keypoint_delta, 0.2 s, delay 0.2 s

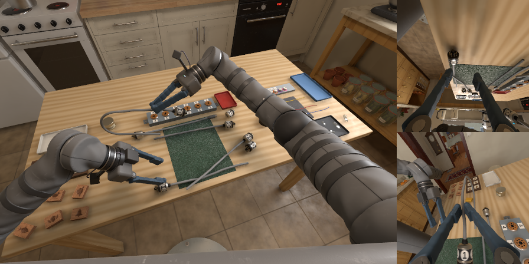R -144 429 438, -79 37 -48, -42 24 87, 6. L -129 540 257, 56 80 19, -23 -7 97, 54. Camera 619, 0 79 61, 100 0 0

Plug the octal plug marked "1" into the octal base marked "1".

R519500527472451521481454509 L494479552501459547490505556
